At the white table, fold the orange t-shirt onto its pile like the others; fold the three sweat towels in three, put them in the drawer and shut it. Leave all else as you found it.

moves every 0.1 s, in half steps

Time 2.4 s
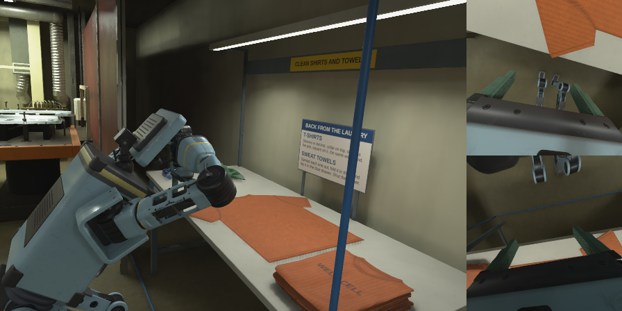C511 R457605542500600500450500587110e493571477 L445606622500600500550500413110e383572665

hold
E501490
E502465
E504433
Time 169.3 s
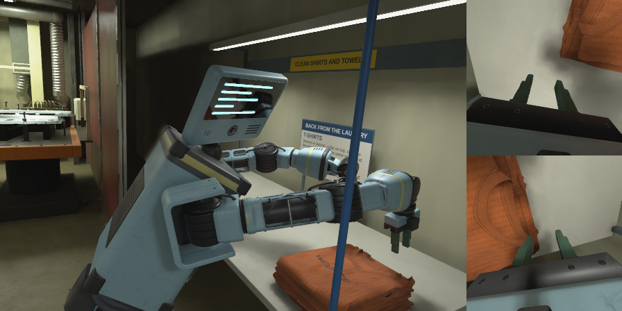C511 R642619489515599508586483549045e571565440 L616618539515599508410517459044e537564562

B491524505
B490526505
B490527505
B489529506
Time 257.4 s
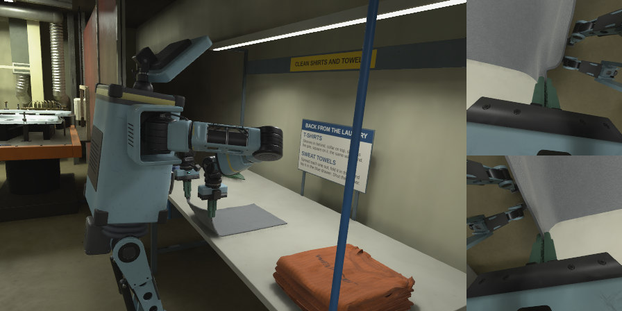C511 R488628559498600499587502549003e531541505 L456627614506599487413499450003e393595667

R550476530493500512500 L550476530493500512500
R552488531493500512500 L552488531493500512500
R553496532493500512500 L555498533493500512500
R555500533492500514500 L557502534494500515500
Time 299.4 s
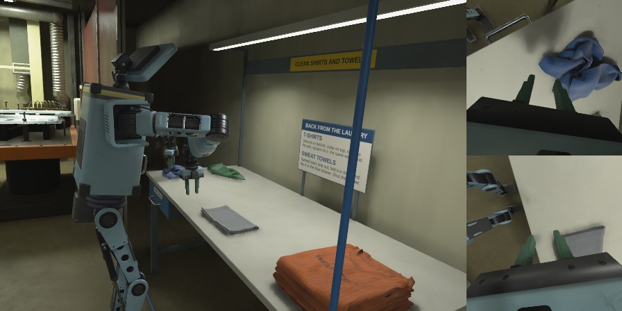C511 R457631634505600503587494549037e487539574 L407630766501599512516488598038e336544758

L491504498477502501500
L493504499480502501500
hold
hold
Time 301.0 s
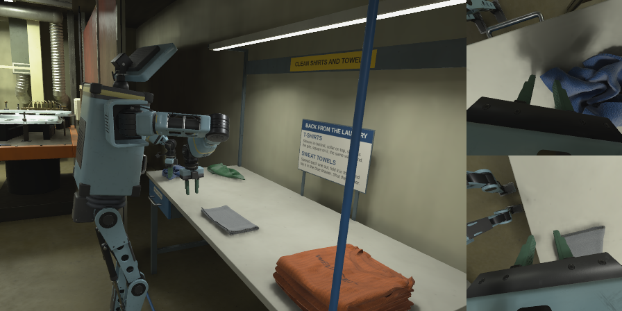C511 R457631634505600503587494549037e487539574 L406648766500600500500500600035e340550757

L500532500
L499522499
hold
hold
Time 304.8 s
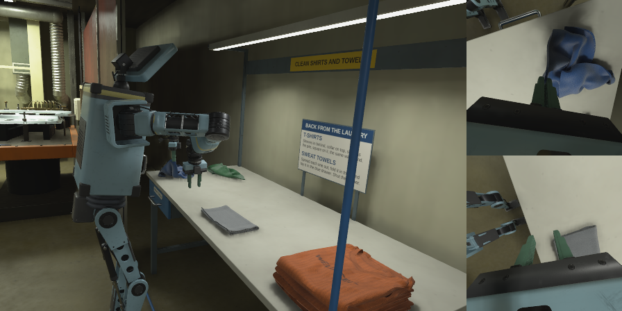C511 R459622636499599516591494541037e488536563 L410620769503600502500498600003e335541758

R506466508516508506500 L519426493503500497500
R508466510517508508500 L521424492503500497500
R510464509519510509500 L521424492503500497500
R509464508516510509500e494490462 L522422490503500497500
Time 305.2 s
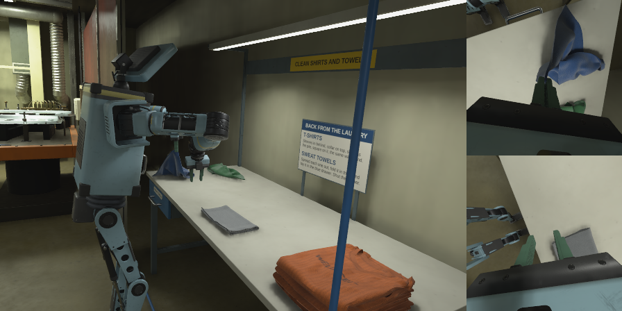C511 R461615638495596529594494535037e487535554 L415604767506600503500497600003e335537758

R508462510518510510500e493490464 L526420489503500497500
R509460511519512509500e492494461 L528420487501498496500
R509462508519512509500e492498461 L530420484501500496500
R508460510519510509500 L532418480504500496500
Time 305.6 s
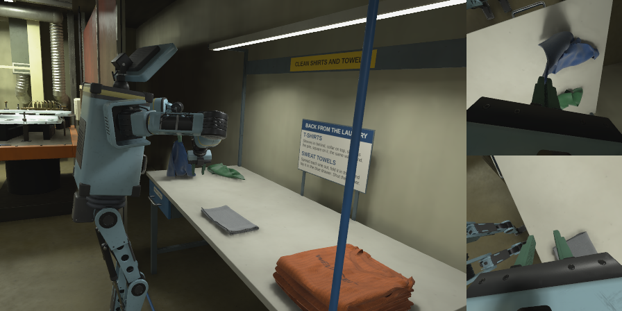C511 R463605640492589544597497525037e485534546 L421584764509599505500495600003e337532758

R509460511520510510497 L534416477505500494500e524466497
R509462511520512510497 L537420474504500496500
R509460511520510508500 L540418471503500494500
R508462510522508506500 L540422468503500494500
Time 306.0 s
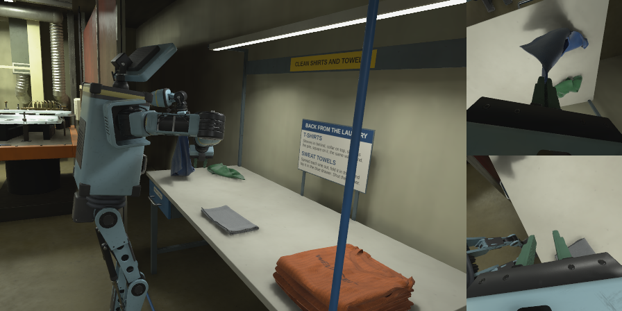C511 R465596643490581557598499517034e483534539 L429566758514599508500492600003e344526757

R508458512524508503500 L541418467504500493500
R506460514524508503500 L544420464505500494500
R506460514523506502500 L546422464504500496500
R505462515523506502500 L546424464503500494500e546454482
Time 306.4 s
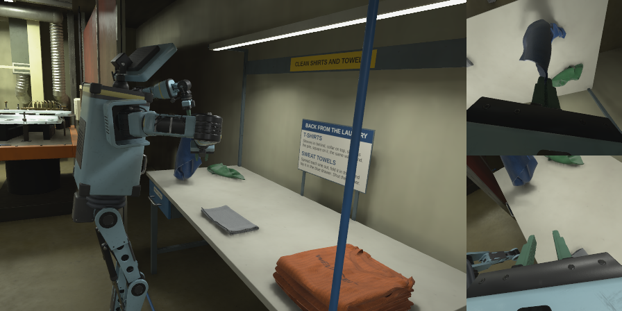C511 R466589645492571570599499512034e481535532 L437551750517598510500490599003e353518755

R504462517523506502497 L544428464503500494500e543456479
R502462518523508502500 L542428465504498493500
R502462518523508502500 L542430465504500493500
R502466518521506503500 L544436467507500493500
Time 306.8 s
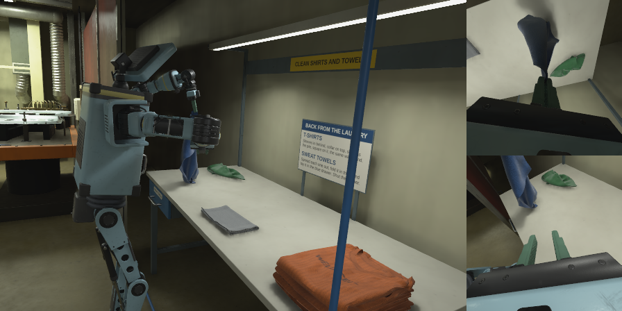C511 R467580650496557582600498506031e479537529 L447534742522597512499488599003e363510750

R502464518523506502500 L544438467507500493500
R499466518521506500500 L544438467505500491500
R499468518520506502500e500514500 L544442467505500491500
R499470518520504502500 L541446467505500491500
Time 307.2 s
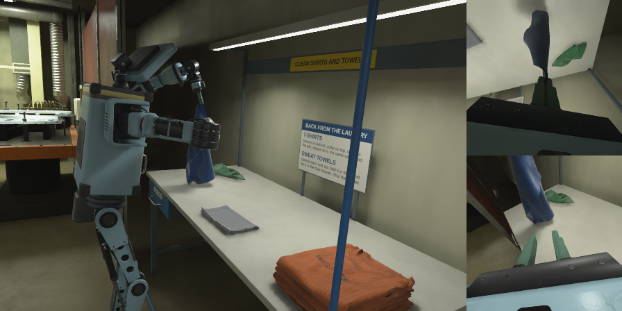C511 R467572654499544590600499501031e479540529 L457521734528595516498484599003e372502744

R499472518518504501497 L540450468505500491500
R499474516517506502497 L540450468505500491500
R498474514517506502500 L538454470504500493500
R499476513516504501500 L534458471504500493500
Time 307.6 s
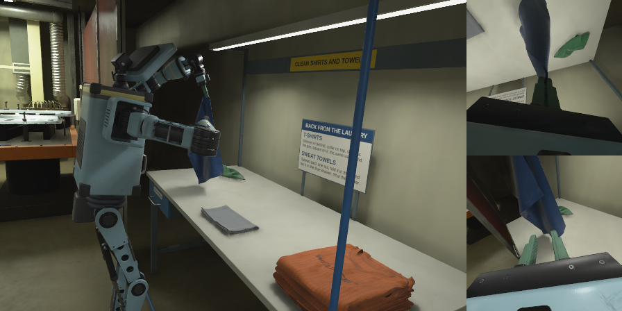C511 R467567657502532595600499498028e479546529 L465511727533592519497481598003e379497736

R501480511513504501500 L530464476505500494500
R502488507507502501500 L518480486
R500496503
hold
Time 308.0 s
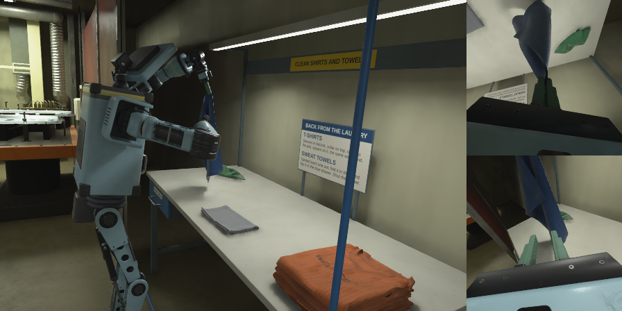C511 R467565658503528596600500496028e479549530 L468507725535591520497479598003e383494732

hold
hold
hold
R500500497
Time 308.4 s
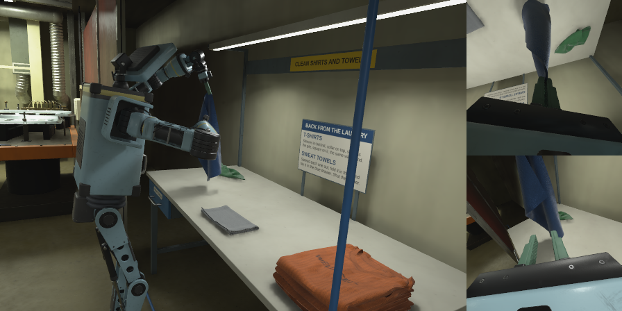C511 R467565658503528596600500497028e479549530 L468507725535591520497479598003e383494732

hold
hold
hold
E498495
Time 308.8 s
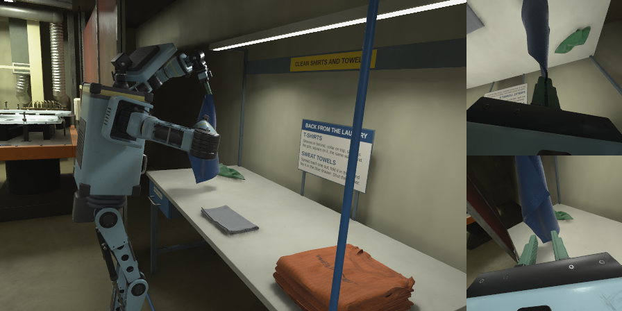C511 R467565658503528596600500497028e479549530 L468507725535591520497479598003e383494732

E494480
E489462
E488456
E491467
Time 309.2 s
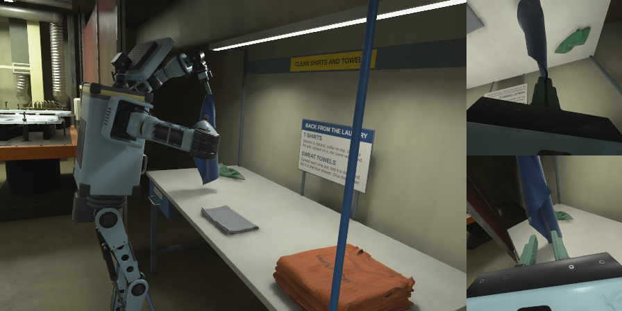C511 R467565658503528596600500497028e479549530 L468507725535591520497479598003e383494732

hold
hold
hold
hold
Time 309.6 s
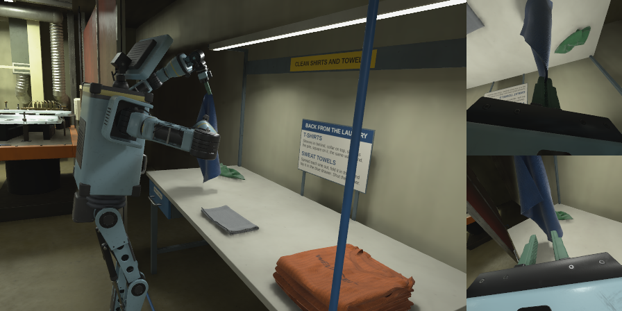C511 R467565658503528596600500497028e479549530 L468507725535591520497479598003e383494732

hold
hold
hold
hold
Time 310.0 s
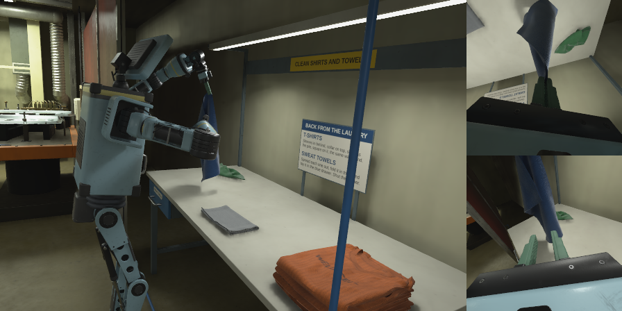C511 R467565658503528596600500497028e479549530 L468507725535591520497479598003e383494732

hold
hold
hold
hold
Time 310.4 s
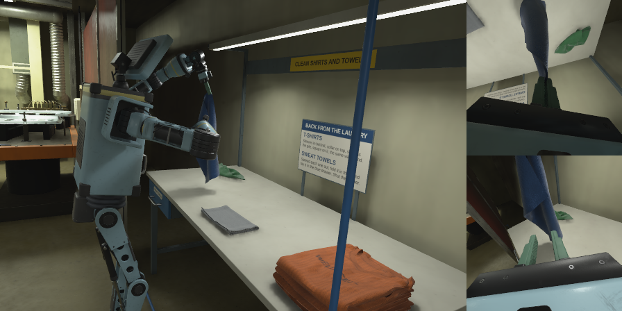C511 R467565658503528596600500497028e479549530 L468507725535591520497479598003e383494732

hold
hold
hold
hold
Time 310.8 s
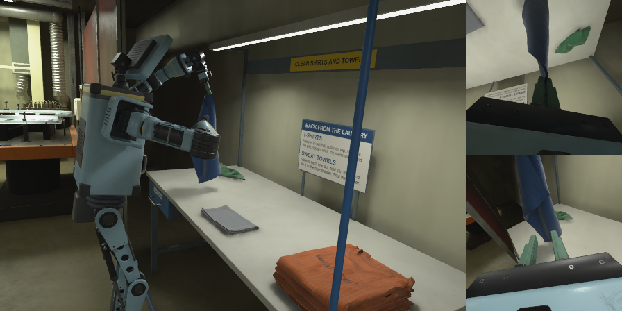C511 R467565658503528596600500497028e479549530 L468507725535591520497479598003e383494732

hold
hold
hold
hold
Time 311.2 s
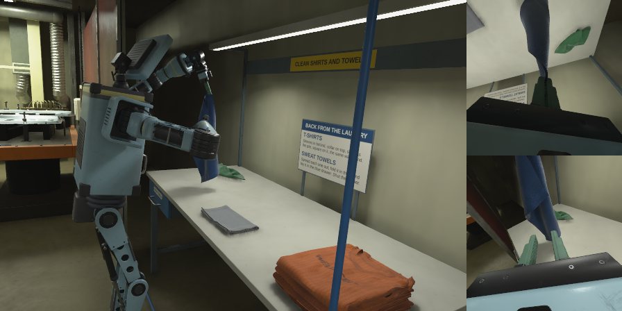C511 R467565658503528596600500497028e479549530 L468507725535591520497479598003e383494732

hold
hold
hold
hold
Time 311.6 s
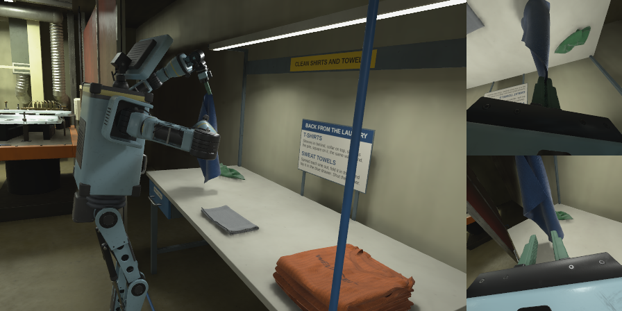C511 R467565658503528596600500497028e479549530 L468507725535591520497479598003e383494732

hold
hold
hold
hold
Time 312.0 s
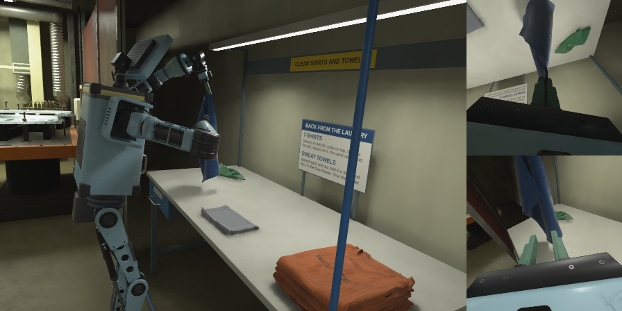C511 R467565658503528596600500497028e479549530 L468507725535591520497479598003e383494732

hold
hold
hold
hold
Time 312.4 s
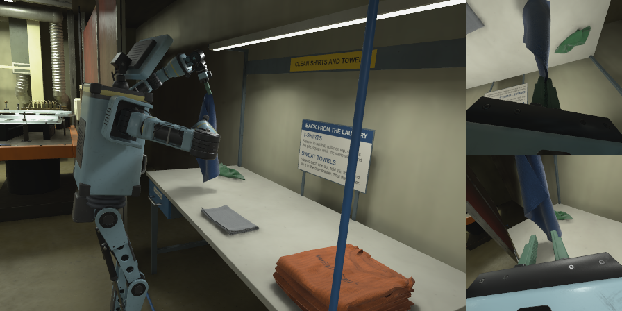C511 R467565658503528596600500497028e479549530 L468507725535591520497479598003e383494732

hold
hold
hold
hold
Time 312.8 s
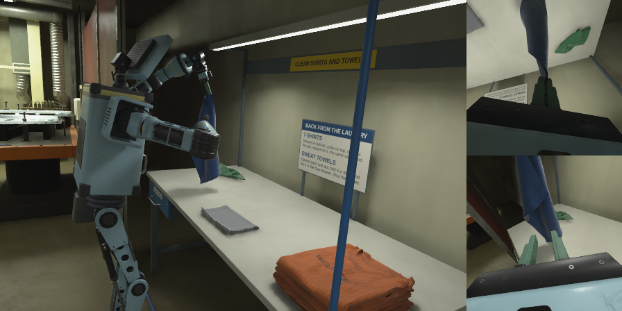C511 R467565658503528596600500497028e479549530 L468507725535591520497479598003e383494732

hold
hold
hold
hold
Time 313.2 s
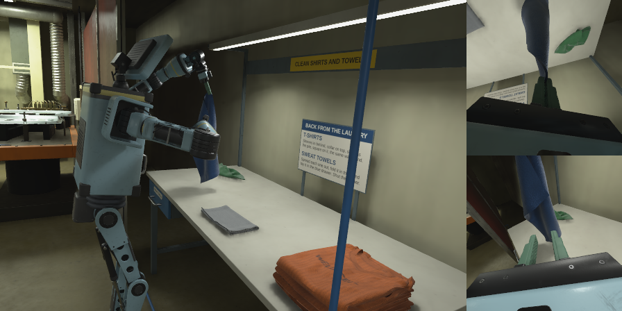C511 R467565658503528596600500497028e479549530 L468507725535591520497479598003e383494732

hold
hold
hold
hold
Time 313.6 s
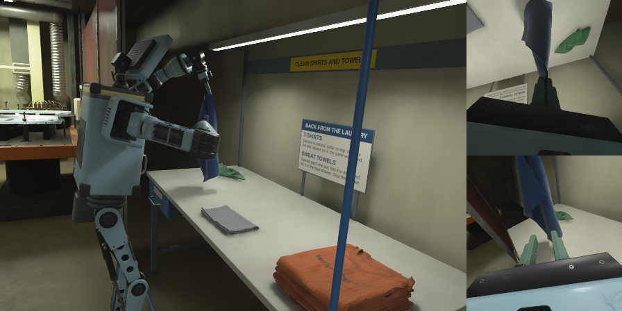C511 R467565658503528596600500497028e479549530 L468507725535591520497479598003e383494732

hold
hold
hold
hold
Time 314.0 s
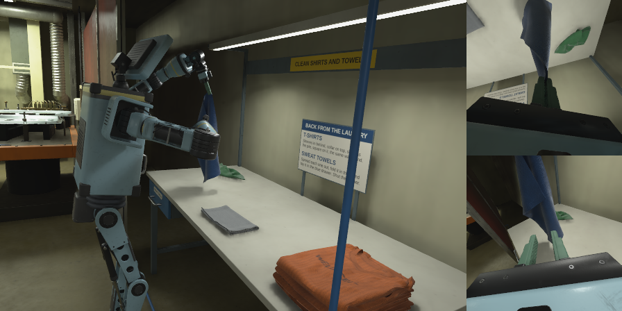C511 R467565658503528596600500497028e479549530 L468507725535591520497479598003e383494732

hold
hold
hold
hold
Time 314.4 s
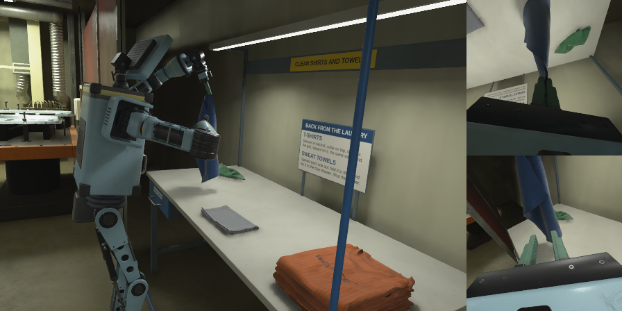C511 R467565658503528596600500497028e479549530 L468507725535591520497479598003e383494732

R500500503 L501500498503506503500
R501498506 L501500498506512505500
R499496507500498500500 L501500498508516506500
R499494507 L501498498508518506500
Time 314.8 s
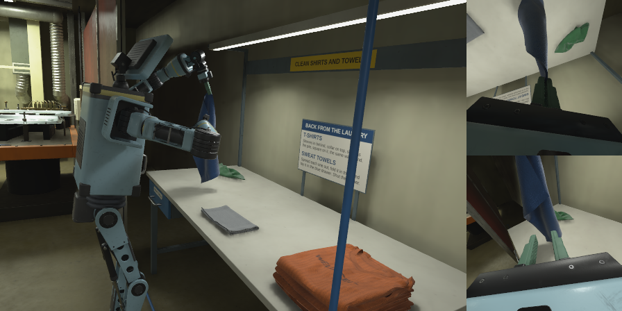C511 R467564659503528596600500497028e479549531 L468507724534592521505476597003e383494732

R498494509 L501498498509520508500
R500494510497498500500 L501500498511520509500
R500494510 L501500498511522509500
R500494510 L503500497511522509500
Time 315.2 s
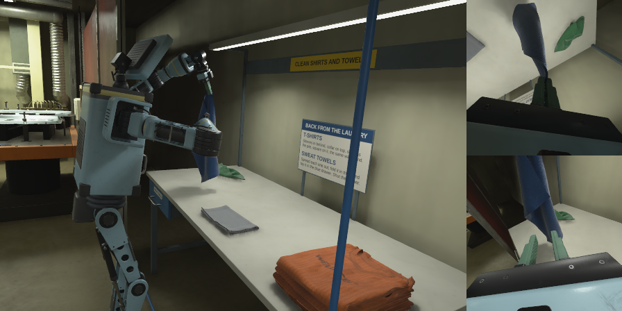C511 R467563661502529596600500498028e480547533 L468507724531592522523470592003e385493730

R500494510500498500500 L503500497511524509500
R501494511498498499500e508482512 L501500496511524509500
R501494511497498500500 L500498497512526510500
R500492510 L501500498512526510500
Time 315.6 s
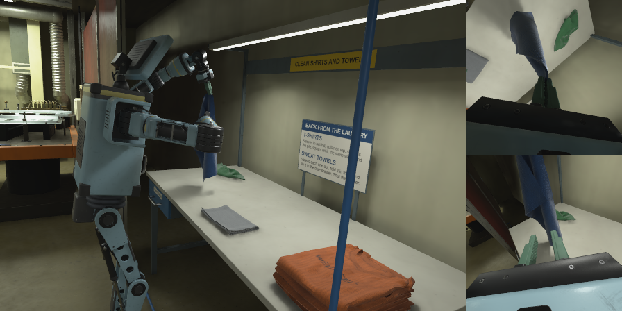C511 R467562664500530595600500500028e482544536 L469507723529592525542464583003e386493729

R500492510498498499500 L503498497512526510500
R501494511498498499500 L503500497511526512500
R500494513 L503500497511528512500
R498494512499498502497 L503500497512528510500
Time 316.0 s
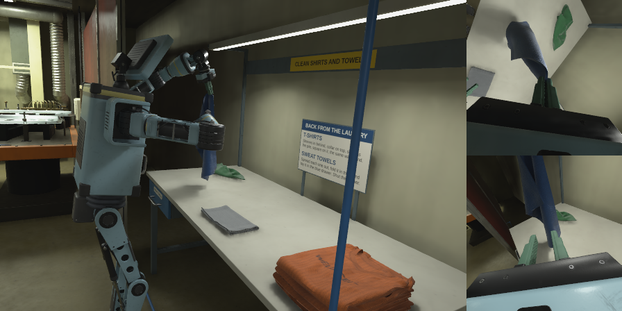C511 R467560666499531595600500501026e483543538 L469507723527592527560462570003e388493727

R498492512 L503500497512526510500
R501492511498498499500 L501500498512526510500
R501494511498498499500 L503500497512526510500
R500494510497498500500 L503500497512526510500
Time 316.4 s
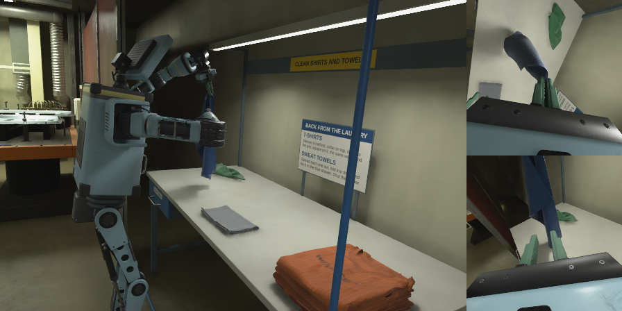C511 R467559669498532595600500502025e484540541 L470507722526592530575461553003e389492726

R500494510 L503498497512524510500
R500494510498498499500 L501498498511522509500
R501494508 L501500498511522509500
R501494508499498502500 L504500498511522509500
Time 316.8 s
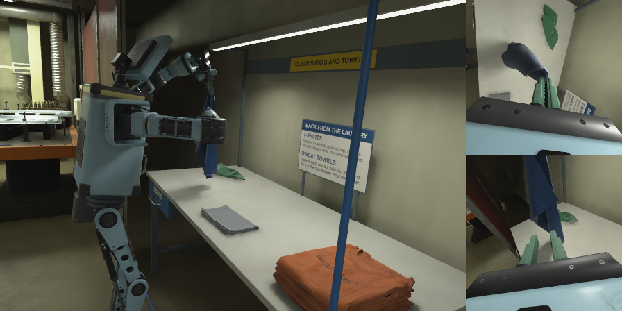C511 R467557671497533594600500504025e485538543 L470507722525591534585463536003e389492725

R500496510499498502500 L504500498509520508500
R499496507 L503500497509518508500
R499494507498498499500 L501500498508518506500
R501494506 L501498498505516507500
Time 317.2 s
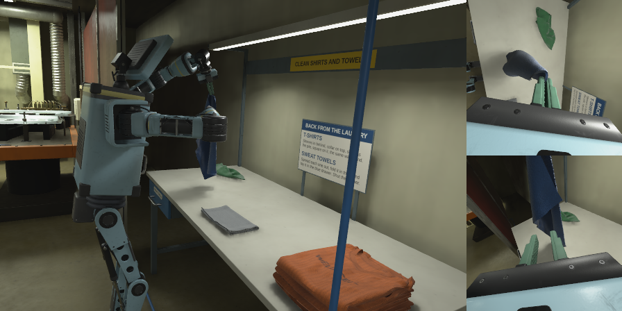C511 R467556672495534594600500505025e485536545 L471507721525590536591466522003e390492724

L500498500503510505500
hold
R500500500
hold
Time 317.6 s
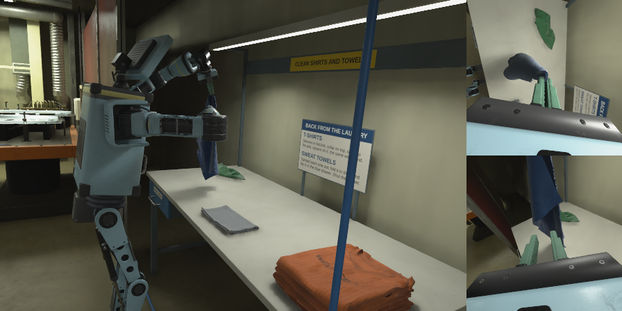C511 R467556673495534594600500505025e485536546 L471507721525590536592467519003e390491723

hold
hold
hold
hold
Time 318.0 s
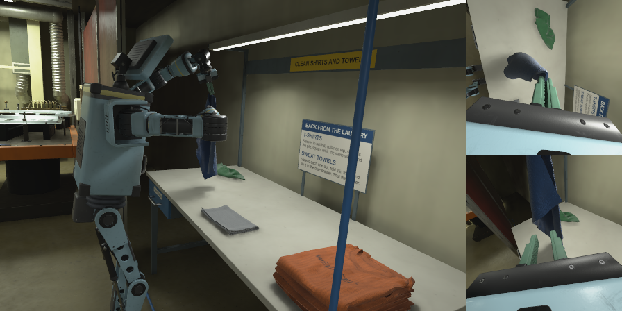C511 R467556673495534594600500505025e485536546 L471507721525590536592467519003e390491724

hold
hold
hold
hold
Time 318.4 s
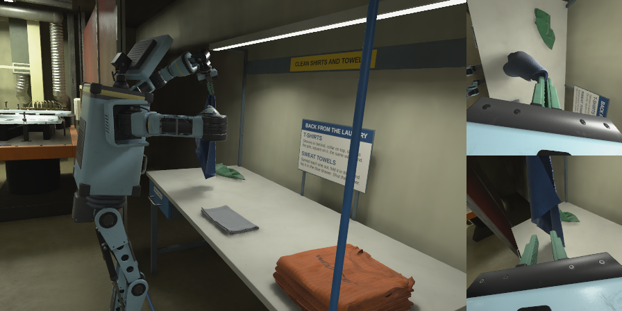C511 R467556673495534594600500505025e485536546 L471507721525590536592467519003e390491724

hold
hold
hold
hold
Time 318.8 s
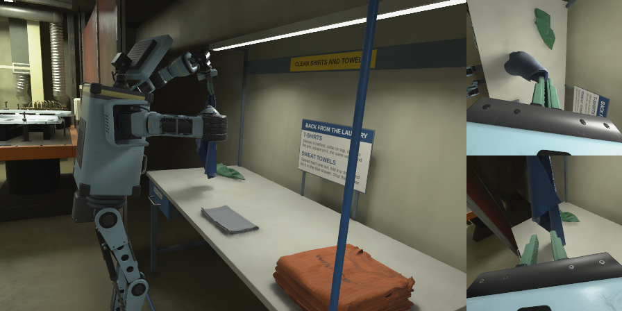C511 R467556673495534594600500505025e485536546 L471507721525590536592467519003e390491724

hold
hold
hold
hold
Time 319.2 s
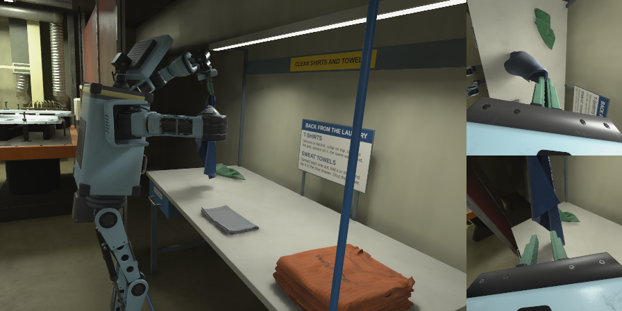C511 R467556673495534594600500505025e485536546 L471507721525590536592467519003e390491724

hold
hold
hold
hold
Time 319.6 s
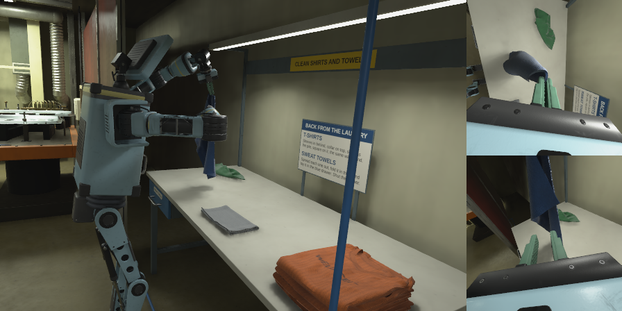C511 R467556673495534594600500505025e485536546 L471507721525590536592467519003e390491724

hold
hold
hold
hold
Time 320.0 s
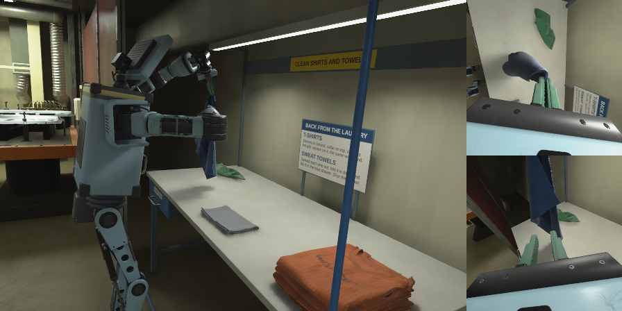C511 R467556673495534594600500505025e485536546 L471507721525590536592467519003e390491724

hold
hold
hold
hold
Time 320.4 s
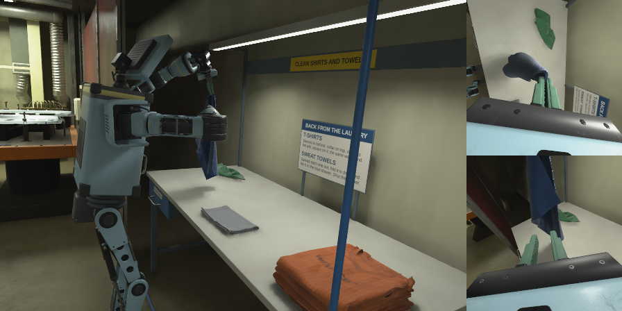C511 R467556673495534594600500505025e485536546 L471507721525590536592467519003e390491724

hold
hold
hold
hold
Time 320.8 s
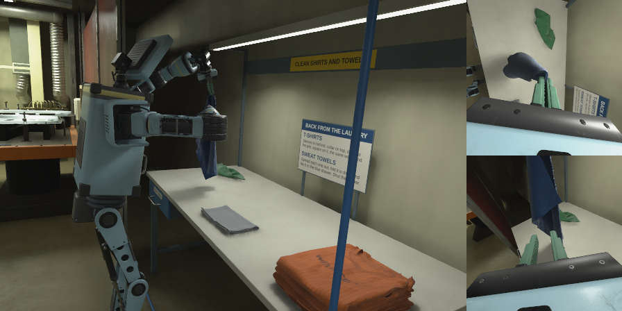C511 R467556673495534594600500505025e485536546 L471507721525590536592467519003e390491724

hold
hold
hold
hold
